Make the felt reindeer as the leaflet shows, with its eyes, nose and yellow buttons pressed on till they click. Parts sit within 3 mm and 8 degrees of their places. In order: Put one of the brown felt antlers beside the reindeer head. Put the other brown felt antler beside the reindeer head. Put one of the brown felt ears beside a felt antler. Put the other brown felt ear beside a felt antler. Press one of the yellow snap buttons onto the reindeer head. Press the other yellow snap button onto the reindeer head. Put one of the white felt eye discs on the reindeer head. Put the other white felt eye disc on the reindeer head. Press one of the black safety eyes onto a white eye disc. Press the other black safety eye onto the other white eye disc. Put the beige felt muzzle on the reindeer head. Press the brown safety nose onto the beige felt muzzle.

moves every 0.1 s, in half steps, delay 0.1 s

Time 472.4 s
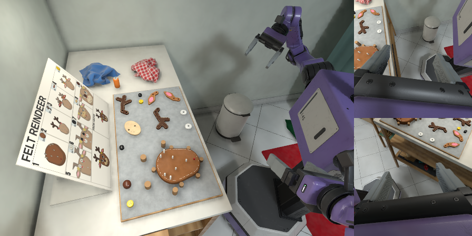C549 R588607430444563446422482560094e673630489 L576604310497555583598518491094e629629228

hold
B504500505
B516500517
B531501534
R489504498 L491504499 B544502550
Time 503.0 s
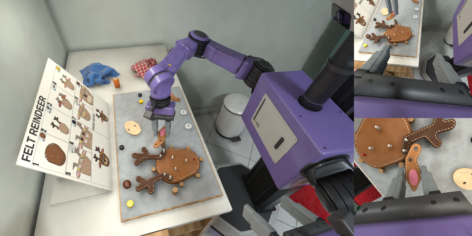C549 R493643354504596473400507507035e525599446 L552604283469555577595518525094e630629225

R507518474491464511500
R504514486494482506500
hold
hold
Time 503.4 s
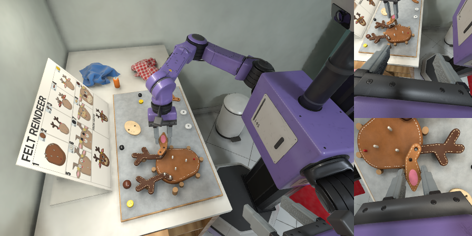C549 R494646350505595469401500486035e524602444 L552604283469555577595518525094e630630225

hold
R500500500500500500500
R500504500
R499508502
R499512502
R499512502
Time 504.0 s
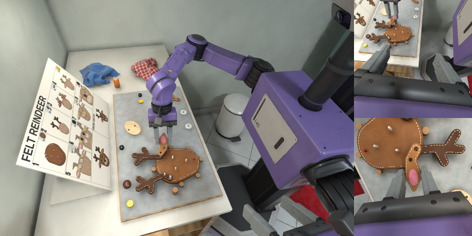C549 R494647350505595469401500486035e524603444 L552604283469555577595518525094e630630225

R500512500
R500512500
R500512500
R500512500
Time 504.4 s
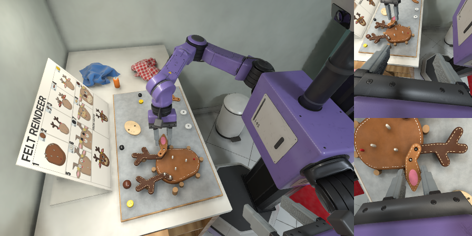C549 R494649350505595469401500486035e523604444 L552604283469555577595518525094e630630225

R500512500
R500510500
hold
hold
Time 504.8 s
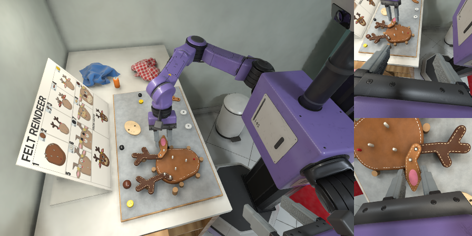C549 R494651350504595469401500486035e523605444 L552604283469555577595518525094e630629225

hold
R500500500
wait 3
R500500500500500500510
R500500500500500500507
hold
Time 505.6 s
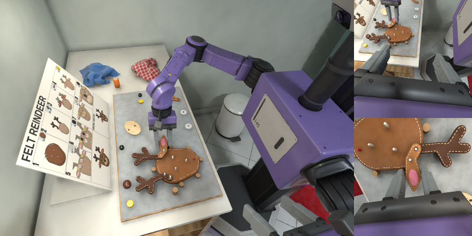C549 R494651350505595469401500486045e523605444 L552604283469555577595518525094e630630225

hold
R500492500
R500472500
R501458510503508499500
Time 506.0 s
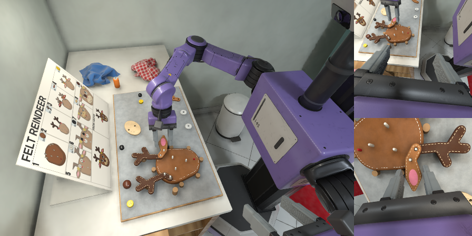C549 R494650350505595469401500486042e523605444 L552604283469555577595518525094e630630225

R500464535508530495500
R500480561515554490500
R500492577518570490500
R500500584518576490503
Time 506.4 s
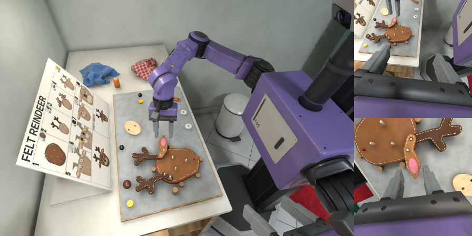C549 R494644357502596473400504508042e525601447 L552604283469555577595518525094e630630225

R502504585517578491500
R502504585519580493500
R501506587518580494500
R501504587515580498500
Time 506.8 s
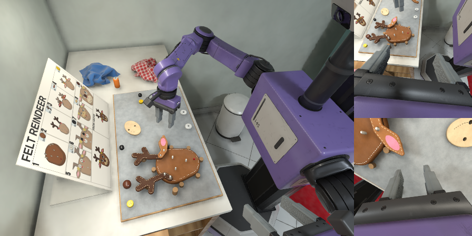C549 R494645372496599484417506555045e531599456 L552604283469555577595518525094e630630225

R501506587514582499500
R502504585514582504500e533508541
R502506585513580506500
R500506584512580507503
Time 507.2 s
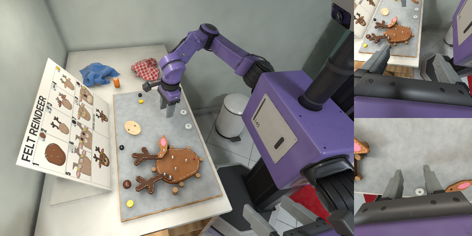C549 R495646388490599495455500589045e538600464 L552604283469555577595518525094e630629225

R499506586509580508500
R501506587509582512500
R501504587508580514500
R502506585507580516500
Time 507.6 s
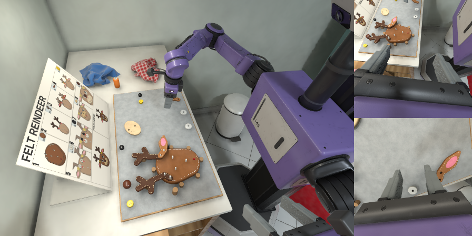C549 R495647404485599507504494600048e545602471 L552604283469555577595518525094e630629225

R499508586506580518500
R500512584505578519500
R501516580504572521500
R502520569502562520500
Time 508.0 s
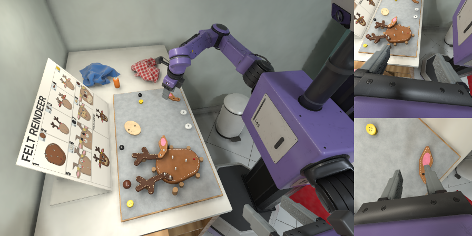C549 R496648419480596518552495585048e553604477 L552604283469555577595518525094e630629225

R501526552502548515500
R500526535501532510500
R500518516501516505500
hold
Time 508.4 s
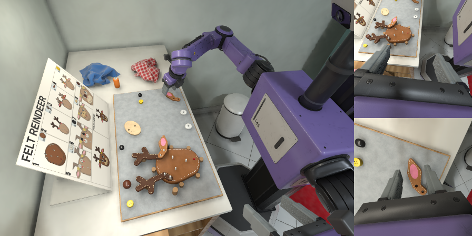C549 R496653428478594525574500567048e560608481 L552604284469555577595518525094e630629225

hold
R500500500
hold
R500504500
R500516500500498500500
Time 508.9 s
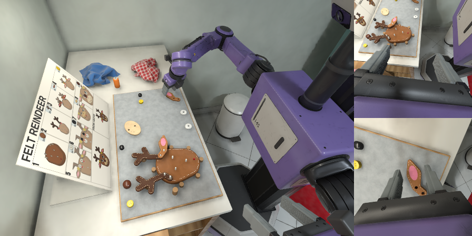C549 R496653428477594525575500566048e560608481 L552604284469555577595518525094e630629225

R500526500500498500497
R500526500500498500500
R500520500
hold
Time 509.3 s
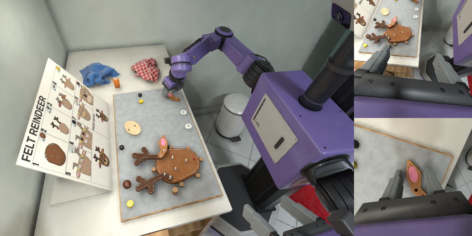C549 R496657428477594525574500567045e560609481 L552604284469555577595518525094e630629225

hold
hold
R500500500500500500460
R500500500500500500460
R500500500500500500460
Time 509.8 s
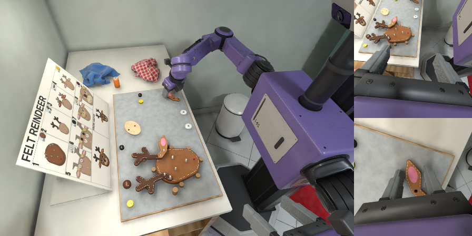C549 R496658428477594525574500567041e560609481 L552604283469555577595518525094e630629225

hold
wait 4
R500478496500498500500
R502454489499492497500
R503430464501476491500
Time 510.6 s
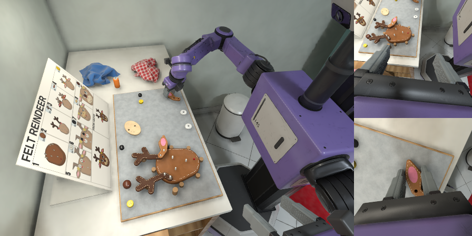C549 R496656428477594525573500568035e560609481 L552604284469555577595518525094e630629225

R506426436500460484500
R509438407501442479500e439464461
R512460391500430477500
R512482383498424476500
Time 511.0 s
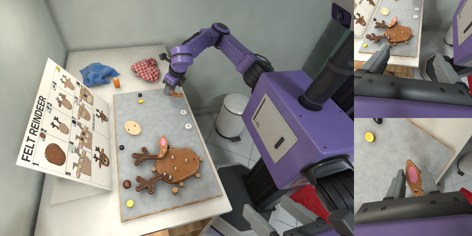C549 R497644416480596520552493585035e553603477 L552604283469555577595518525094e630629225

R511494381496422476500
R513500379494420480500
R513502379493420481500
R513502379490420485500
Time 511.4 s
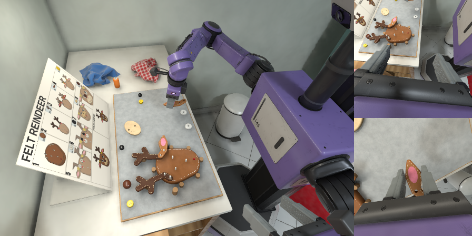C549 R499642394487599510504490599035e541598466 L552604284469555577595518525094e630629225

R511502381489420487500
R511500381488418488500e450502428
R513500379486418489500
R513502379485418491500
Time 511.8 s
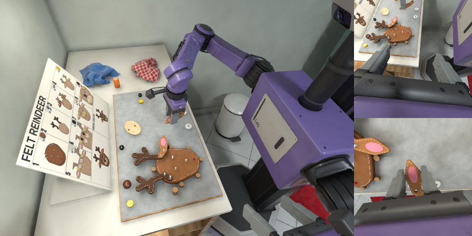C549 R501642372494600500454497589035e530596454 L552604284469555577595518525094e630629225

R513502379483420494500
R511502381482420499500
R511500381481420500500
R511500381478420501500
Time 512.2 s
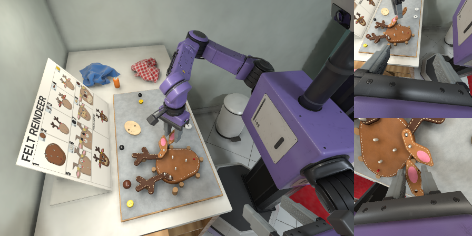C549 R502642350500599489416506554035e523597439 L552604283469555577595518525094e630629225

R513500379478420501500
R513502379476422504500
R511502381475422506500
R510506387476428509500
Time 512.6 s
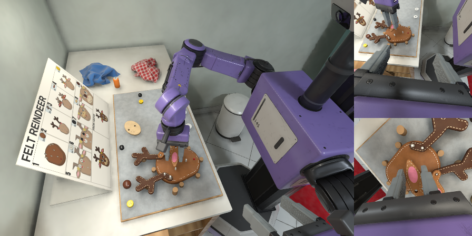C549 R504642328508597479401509506035e519598423 L552604283469555577595518525094e630629225

R508510397476434509500
R507518420480450509500
R503522445484466507500
R500518472491482504500
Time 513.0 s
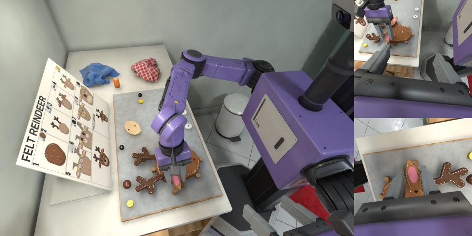C549 R506644310512595471406502467035e518601409 L552604283469555577595518525094e630629225

hold
hold
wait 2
R497502501
R495504501500502500500
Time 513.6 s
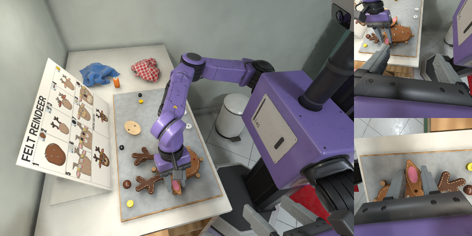C549 R506646308513594468408500462035e517603407 L552604283469555577595518525094e630630225

R496508500
R497510501
R498512499
R500512500
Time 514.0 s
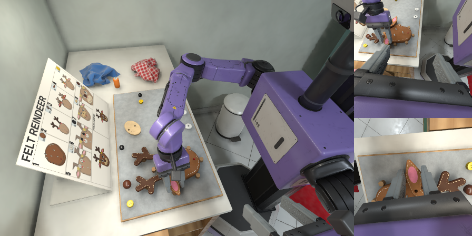C549 R505647308513594468407500463035e517604407 L552604283469555577595518525094e630630225

R500512500
R500512500
R500514500
R500512500
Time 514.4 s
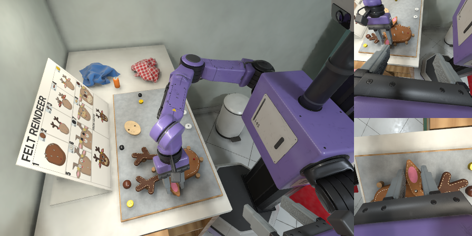C549 R505650308513594468407500463035e517605407 L552604283469555577595518525094e630630225

R500508500
hold
hold
R500500500
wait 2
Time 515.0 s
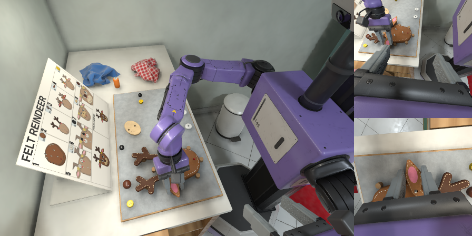C549 R505651308513594468407500463035e517605407 L552604283469555577595518525094e630630225

hold
R500500500500500500510
R500500500500500500507
hold
R500482500
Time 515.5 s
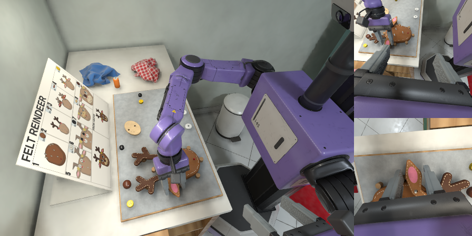C549 R505651308513594468407500463042e517605407 L552604283469555577595518525094e630630225

R497462501500504500500
R478458494504524500500
R454474486508548502497
R435492479510568503500
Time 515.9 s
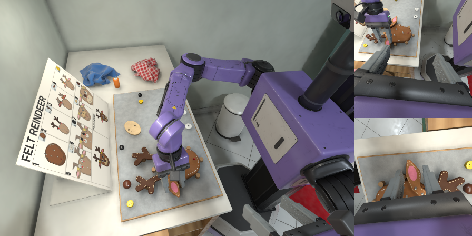C549 R504646308511594468406500467042e518603406 L552604284469555577595518525094e630630225

R427502474509578505500
R424508475504584505500
R422508474501584505500
R421510476497584505500
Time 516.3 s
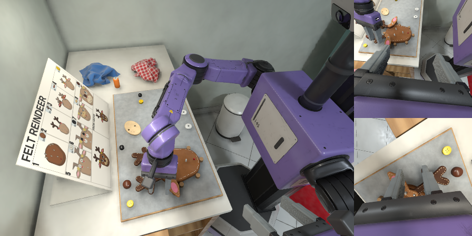C549 R491645304496596472401500513039e519600399 L552604283469555577595518525094e630629225

R421512476493584508497
R426518476490580508500
R432522477488574509500
R443528482489560507500
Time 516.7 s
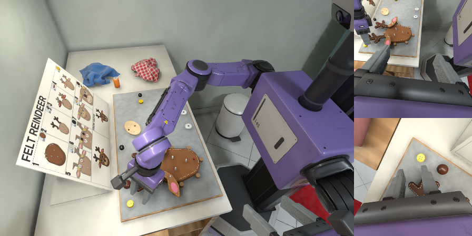C549 R477647300479595476421498561036e522601390 L552604283469555577595518525094e630629225

R458532489491544506500
R475526494494526506500
hold
hold
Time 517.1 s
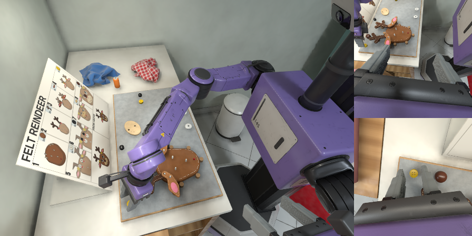C549 R469653297469593479443500582036e523604385 L552604283469555577595518525094e630629225

hold
R501514498500500500497
R502524497
R502528497
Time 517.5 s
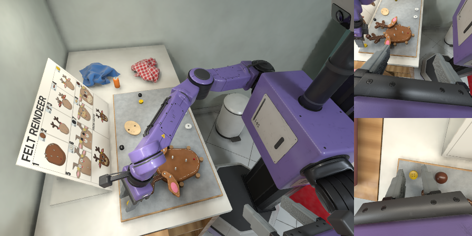C549 R468653297468592478444500583033e523605385 L552604283469555577595518525094e630630225

R501522498500498500497
hold
R500506500
hold
